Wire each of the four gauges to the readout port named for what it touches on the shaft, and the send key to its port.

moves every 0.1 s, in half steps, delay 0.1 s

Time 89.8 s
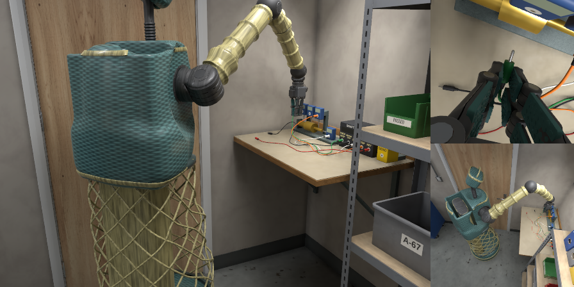C516 R612608774500600500542500409010e560474697

R519502508
hold
hold
hold
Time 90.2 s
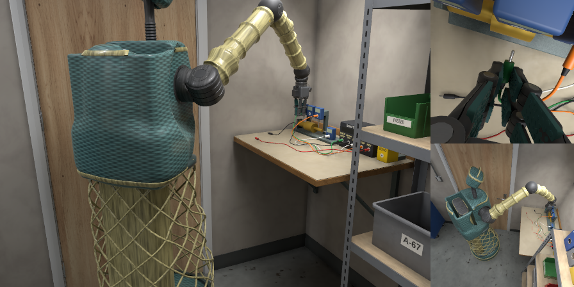C516 R616608775500600500539500408010e561476698

R498498499
hold
hold
R500500500
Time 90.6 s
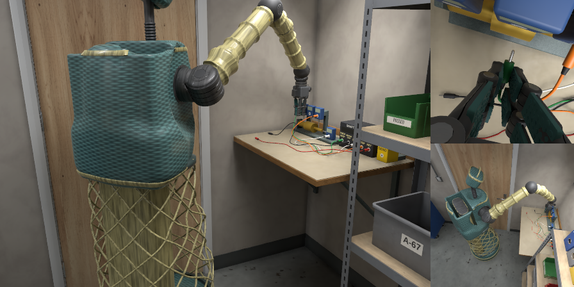C516 R616608775500600500539500408010e561476698

hold
hold
R510500507
R523500512
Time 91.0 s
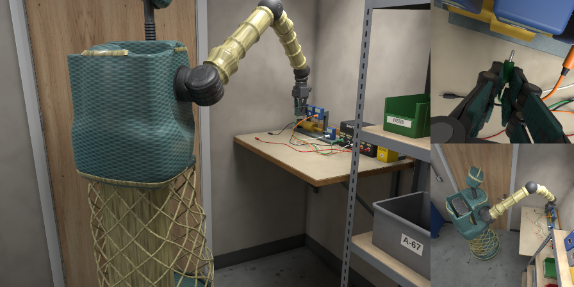C516 R616608775500600500539500408010e561476698

R523500512
R516500508
R513500506
R511498505
